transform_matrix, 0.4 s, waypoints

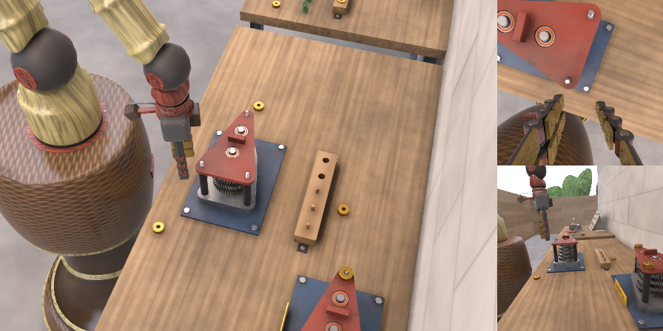R 296 -147 1025, 1 1 -100, 3 -100 -1, 46. Camera 385 -898 2018, 4 59 -80, 100 -6 0
matrix: 0.999 0.030 0.011 0.296 0.030 -0.999 0.010 -0.147 0.012 -0.010 -1.000 1.025; gripper: 0.046

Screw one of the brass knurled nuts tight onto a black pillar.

matrix: 0.946 0.323 0.006 0.229 0.323 -0.946 -0.002 -0.195 0.005 0.004 -1.000 0.931
